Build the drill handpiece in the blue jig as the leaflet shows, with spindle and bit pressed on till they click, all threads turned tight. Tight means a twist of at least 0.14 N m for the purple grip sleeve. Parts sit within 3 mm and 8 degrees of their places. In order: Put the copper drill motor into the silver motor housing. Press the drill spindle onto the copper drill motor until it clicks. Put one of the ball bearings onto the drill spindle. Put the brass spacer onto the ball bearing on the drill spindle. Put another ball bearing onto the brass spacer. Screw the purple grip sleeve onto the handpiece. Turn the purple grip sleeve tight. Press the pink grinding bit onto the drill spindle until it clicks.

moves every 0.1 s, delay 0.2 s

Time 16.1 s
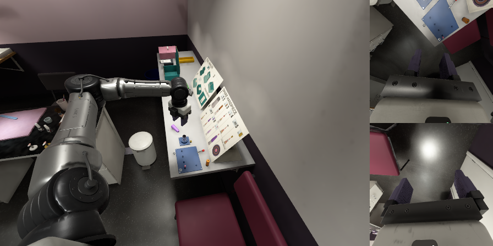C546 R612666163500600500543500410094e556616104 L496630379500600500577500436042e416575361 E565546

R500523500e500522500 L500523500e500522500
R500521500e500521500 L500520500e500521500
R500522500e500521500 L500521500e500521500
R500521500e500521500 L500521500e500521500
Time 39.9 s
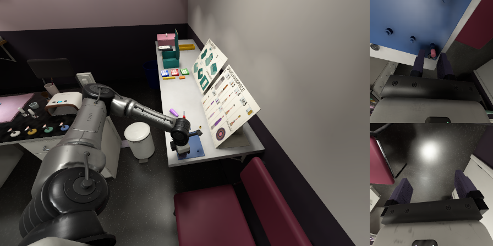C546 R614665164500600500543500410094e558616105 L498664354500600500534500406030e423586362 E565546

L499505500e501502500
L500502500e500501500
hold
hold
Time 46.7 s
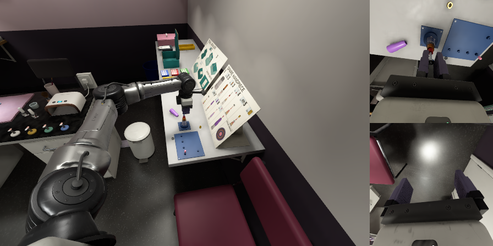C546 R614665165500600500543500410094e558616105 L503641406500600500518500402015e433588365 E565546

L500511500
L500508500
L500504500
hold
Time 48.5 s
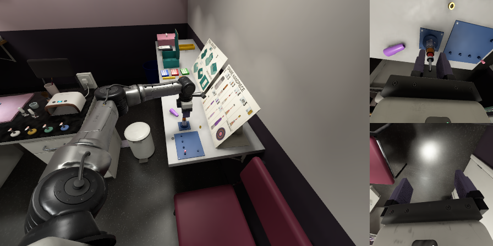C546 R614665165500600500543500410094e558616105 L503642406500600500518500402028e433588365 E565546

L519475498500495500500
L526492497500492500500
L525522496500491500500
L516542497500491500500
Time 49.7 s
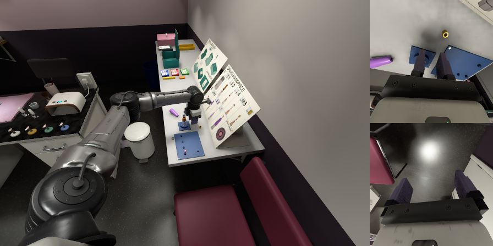C546 R614665165500600500543500410094e558616105 L513657405500600499534500406028e444596365 E565546

hold
hold
L508497499500503500500
L516494498500506500500
L525492496500510500500
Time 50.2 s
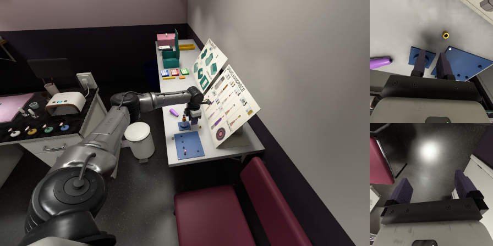C546 R613666165500600500543500410094e558616105 L514657405500600500533500406028e445596364 E565546

L527493495500512500500
L524498496500510500500
L516504498500505500500
L509508499500502500500
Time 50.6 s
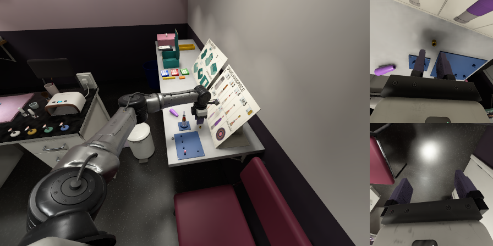C546 R614665165500600500543500410094e558616105 L524654403500600500519500402028e453598364 E565546

L503509499
L500506500
hold
L500500500
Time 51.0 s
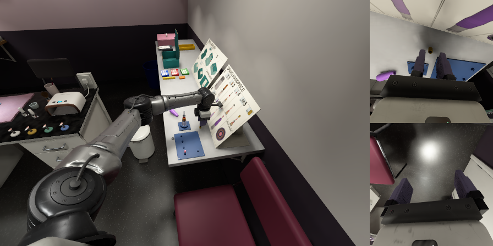C546 R614665165500600500543500410094e558616105 L526657403500600499518500402028e456600364 E565546

hold
L500501500
L501508501
L502515501
L502520500
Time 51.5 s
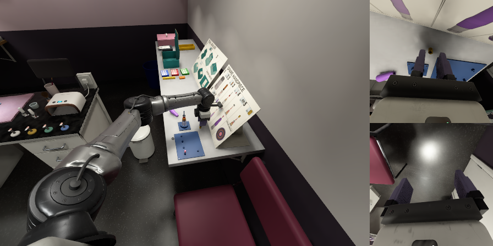C546 R614665165500600500543500410094e558616105 L526658403500600500518500402028e456600363 E565546

L501520500
L500515500
L500509500
L500505500
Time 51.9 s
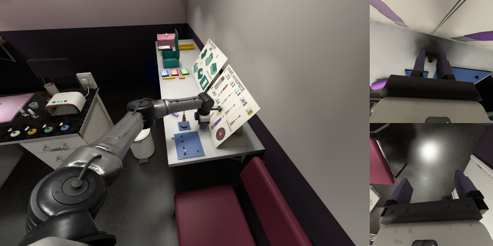C546 R614665165500600500543500410094e558616105 L527666403500600499518500402028e458603362 E565546

hold
hold
hold
L500499500501500500472
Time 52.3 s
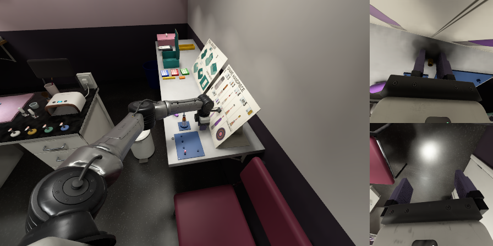C546 R614665165500600500543500410094e558616105 L527667403500600500518500402028e459604362 E565546

hold
L500500500
hold
hold
hold
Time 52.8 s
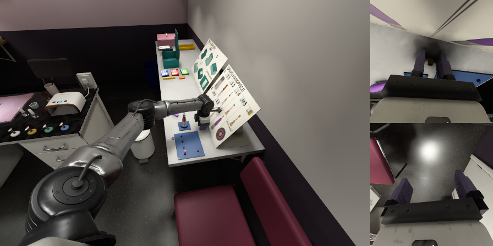C546 R614665165500600500543500410094e558616105 L527667403500600500518500402022e458604362 E565546

hold
hold
L499495500
L499486500
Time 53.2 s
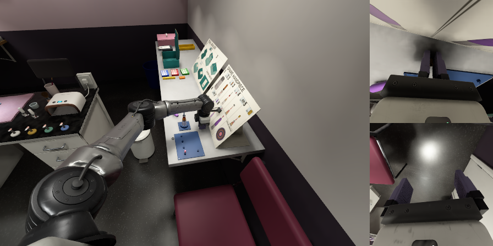C546 R614665165500600500543500410094e558616105 L527667403500600500518500402011e458604362 E565546

L493474501
L485463502e479479507
L475455504
L469450505499500500500
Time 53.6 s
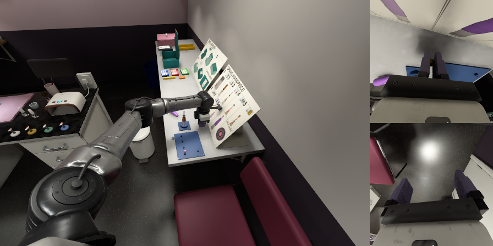C546 R614665165500600500543500410094e558616105 L524658403500600501518501402010e453599364 E565546

L468452504
L471457504
L475465503
L479473503
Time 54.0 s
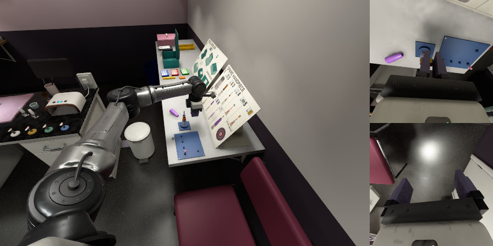C546 R614665165500600500543500410094e558616105 L512638405500600500518500402010e441590365 E565546

L482482502
L484493502
L488501501
L494507500
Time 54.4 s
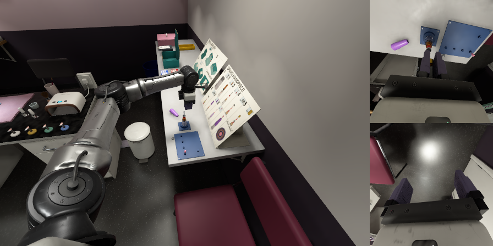C546 R614665165500600500543500410094e558616105 L504630406500600500518500402010e433585365 E565546

L499507500
L500505500
hold
hold
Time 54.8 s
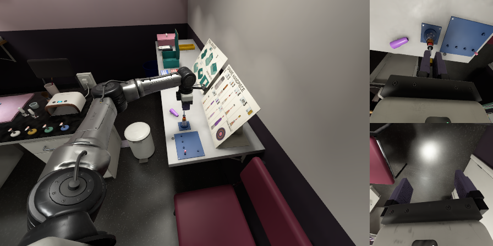C546 R614665165500600500543500410094e558616105 L503633406500600500518500402010e432585365 E565546

hold
L500503501
L500507502
L500508502
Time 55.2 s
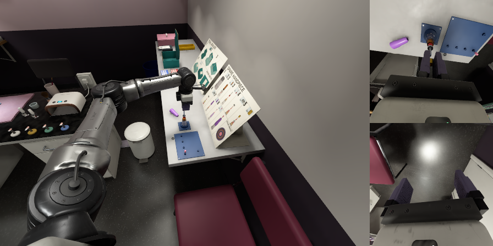C546 R614665165500600500543500410094e558616105 L503633406500600500518500402010e432585365 E565546

L500506501
L500505500
L500505500
L500505500
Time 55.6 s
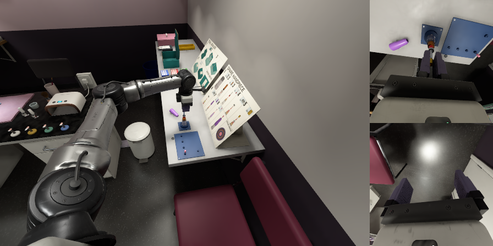C546 R614665165500600500543500410094e558616105 L502636407500600500518500402010e433586365 E565546

L500505500
L500505499
hold
hold
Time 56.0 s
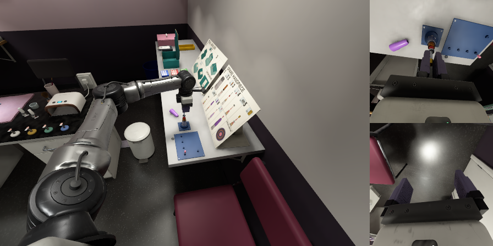C546 R614666165500600500543500410094e558617105 L503636407500600500518500402010e433586365 E565546

L500499498
L500492498
L500489498
L500490499
hold
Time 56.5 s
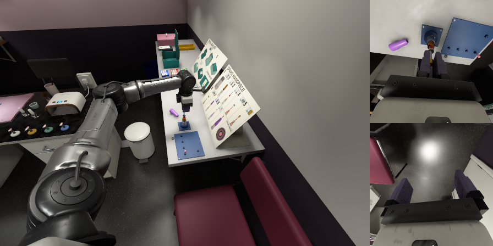C546 R614665164500600500543500410094e558616105 L503635406500600500518500402010e432586365 E565546

hold
hold
hold
L500504501
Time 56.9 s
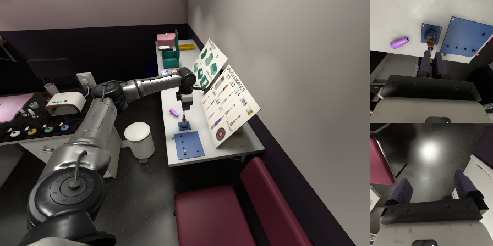C546 R614665165500600500543500410094e558616105 L503633406500600500518500402010e432585365 E565546

L500508501
L500509500
L500507500
L500506500
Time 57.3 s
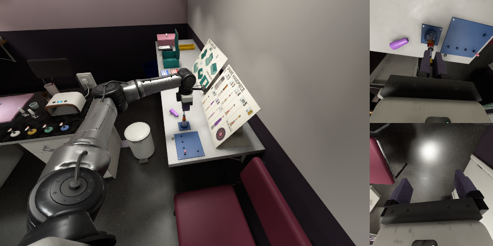C546 R614665165500600500543500410094e558616105 L503635406500600500518500402010e432586365 E565546

L500506500
hold
L500502500
hold
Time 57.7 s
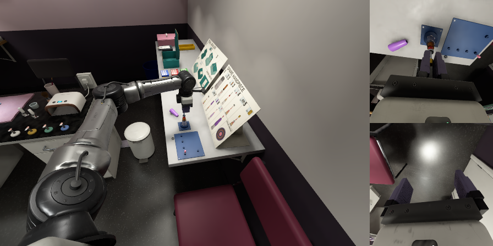C546 R614665165500600500543500410094e558616105 L503637406500600500518500402010e433587365 E565546

hold
L500506500
L500512500
L500514499
L501512500
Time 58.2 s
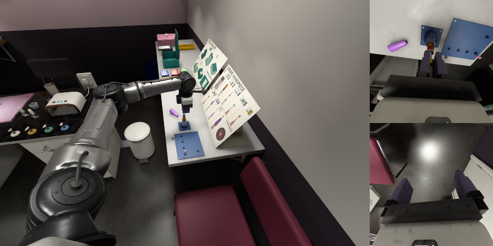C546 R614665165500600500543500410094e558616105 L503639407500600500518500402010e433587365 E565546

L500509500
L500506500
L500503500
hold
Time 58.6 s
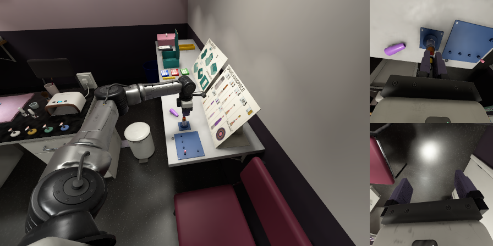C546 R614665165500600500543500410094e558616105 L503644406500600500518500402010e433588365 E565546

hold
hold
L500501500500500500520
hold
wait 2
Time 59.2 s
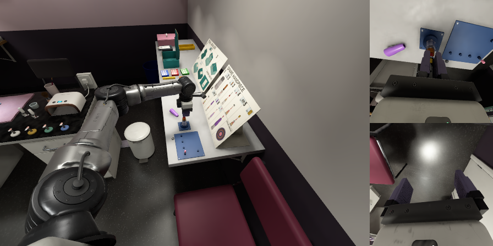C546 R614665165500600500543500410094e558616105 L503644407500600500518500402010e433588365 E565546

hold
hold
hold
L500499500
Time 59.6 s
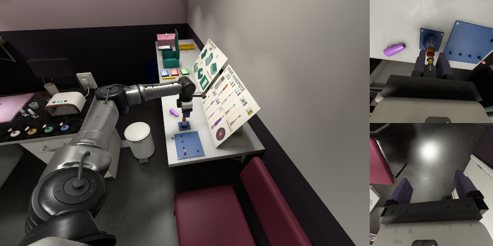C546 R614665165500600500543500410094e558616105 L503644406500600500518500402030e433589365 E565546

L500495500
L500488500
L500480500
L499473499
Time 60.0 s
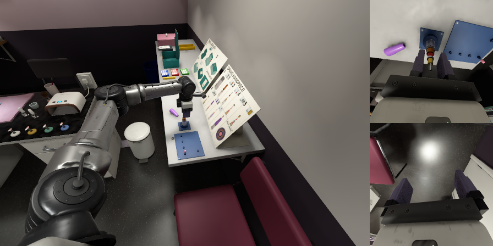C546 R614665165500600500543500410094e558616105 L503642406500600500518500402030e433588365 E565546

L493475491
L483483479
L473498468
L469515463
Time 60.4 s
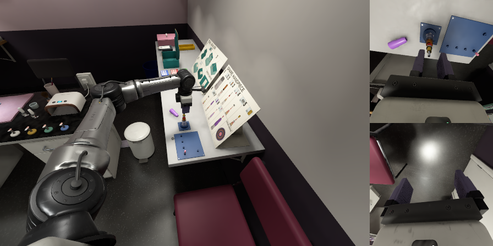C546 R614665165500600500543500410094e558616105 L500633403500600500518500402030e428584364 E565546

L469528463
L472534466
L477534471
L482533477
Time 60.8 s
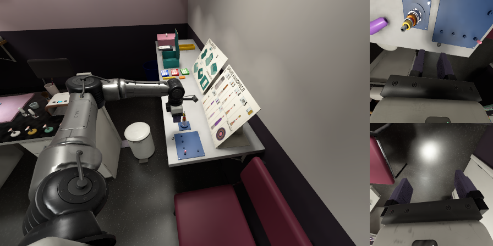C546 R614665165500600500543500410094e558616105 L488642388500600500518501402030e414575360 E565546

L487529484
L492525491
L497519496
L499514499
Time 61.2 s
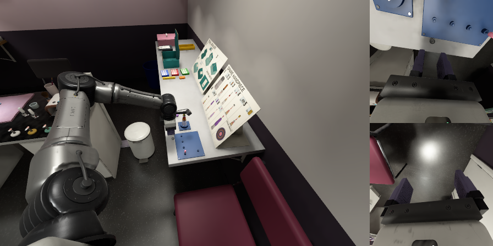C546 R614665165500600500543500410094e558616105 L482654381500600500518500402030e412573359 E565546

L500508500
hold
L500501500
hold
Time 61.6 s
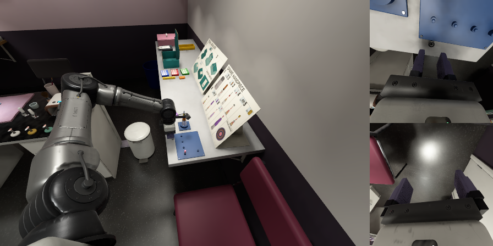C546 R614665165500600500543500410094e558616105 L482658381500600500518500402030e412574359 E565546

hold
L500495500
L500490501
L500494501
L499502501
L499507500
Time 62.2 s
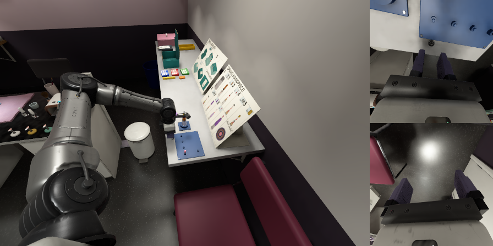C546 R614665165500600500543500410094e558616105 L482656381500600500518500402030e412574359 E565546

L500506500
L500504500
hold
hold
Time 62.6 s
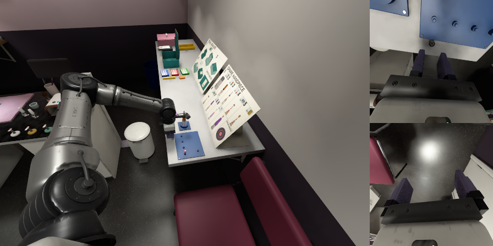C546 R614665165500600500543500410094e558616105 L482658381500600500518500402030e412574359 E565546

hold
L500508501
L500515501
L500520500
L500519500
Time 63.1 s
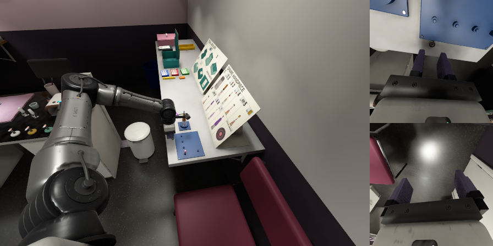C546 R614665165500600500543500410094e558616105 L482660381500600500518500402030e413576360 E565546

L500516500
L500510500
L500504500
hold
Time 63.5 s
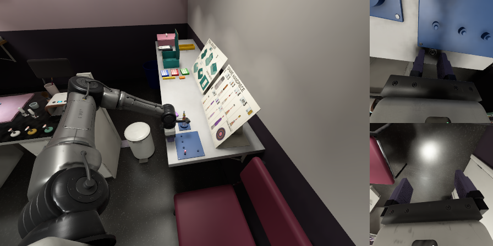C546 R614665165500600500543500410094e558616105 L482667381500600500518500402030e415578360 E565546

hold
L500501500500500500470
hold
hold
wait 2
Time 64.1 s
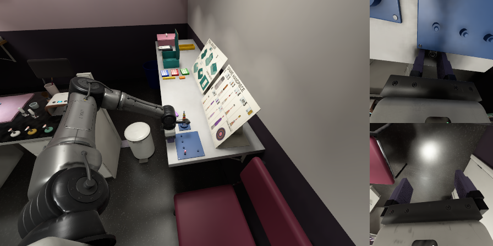C546 R614665165500600500543500410094e558616105 L482668381500600500518500402026e415579360 E565546

hold
hold
hold
L500495500
L501486500
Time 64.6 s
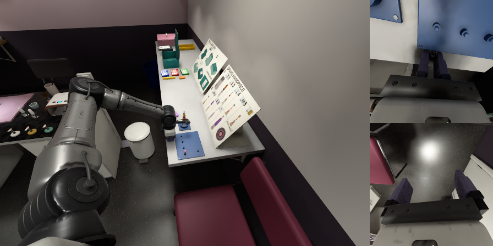C546 R614665165500600500543500410094e558616105 L482668381500600500518500402015e415579360 E565546

L503473504
L507461511
L513453520
L518449527
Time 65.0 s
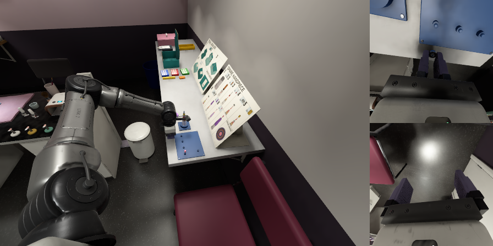C546 R614665165500600500543500410094e558616105 L483658383500600500517500402015e413576360 E565546

L521452531
L521456532
L520465529
L518473525e521510508
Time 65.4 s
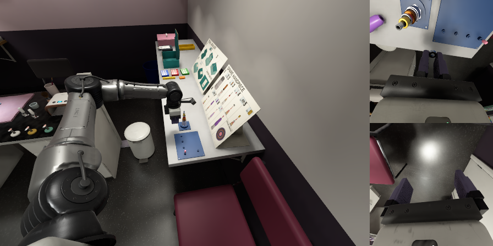C546 R614665165500600500543500410094e558616105 L490638395500600500518500402015e417578361 E565546

L515484521
L511495517
L507505511
L503509505
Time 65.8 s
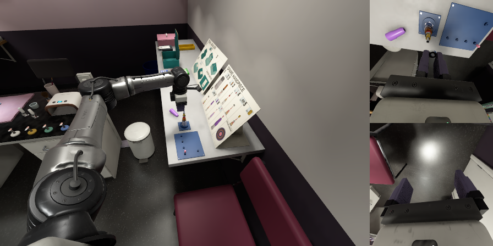C546 R614665165500600500543500410094e558616105 L496631404500600499518500402015e426582364 E565546

L501508501
L500505500
hold
hold
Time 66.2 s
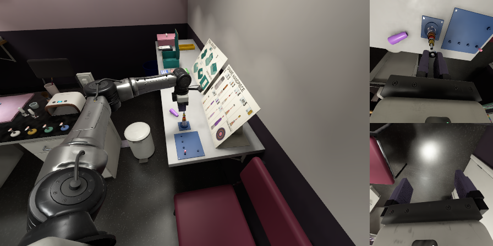C546 R614665165500600500543500410094e558616105 L497633405500600500518500402015e427583364 E565546

hold
L499504501
L498507502
L499508501
L500506500
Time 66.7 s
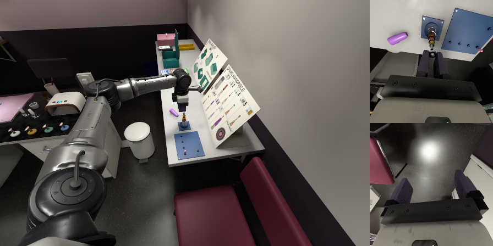C546 R614665165500600500543500410094e558616105 L497634406500600500518500402015e427583364 E565546

L500505500
L500505500
L500505500
L500504500
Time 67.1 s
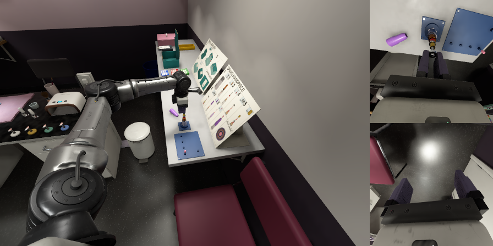C546 R614665165500600500543500410094e558616105 L497637406500600500518500402015e427584364 E565546

L500503500
L500501500
hold
hold
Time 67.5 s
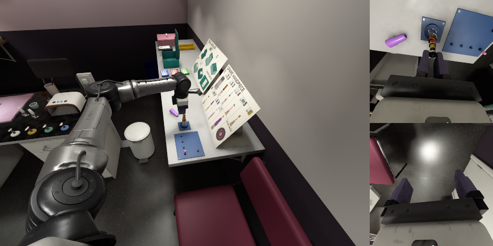C546 R614665165500600500543500410094e558616105 L497639406500600500518500402015e427584364 E565546

L500504500
L500507500
L500509500
L500506500
L500504500
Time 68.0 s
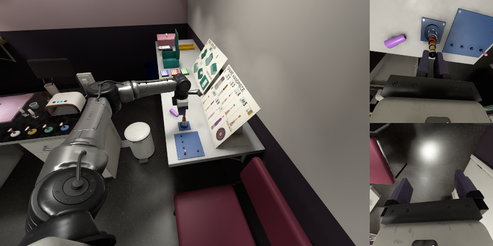C546 R614665165500600500543500410094e558616105 L497641406500600500518500402015e428584364 E565546

hold
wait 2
L500501500500500500533
hold
hold
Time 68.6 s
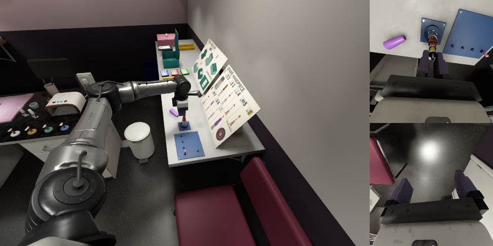C546 R614666165500600500543500410094e558617105 L497641406500600500518500402015e428585364 E565546

hold
hold
hold
hold
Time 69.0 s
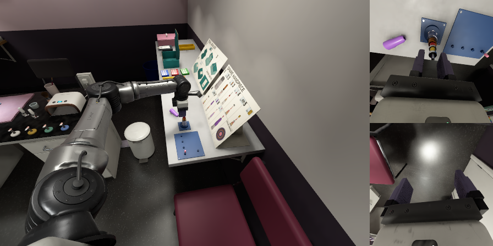C546 R614665165500600500543500410094e558616105 L497642406500600500518500402040e428585364 E565546

hold
L500495500
L500486500
L498477503500492500500
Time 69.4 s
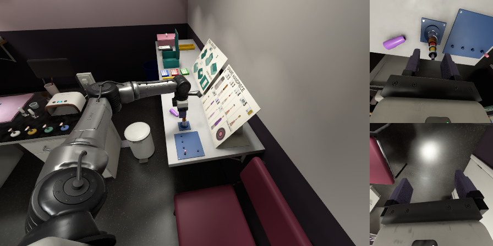C546 R614665165500600500543500410094e558616105 L497641406500600500518500402048e428585364 E565546

L496472509500478499500
L492476518501464498500
L487487527502453497500
L484500531503447497500
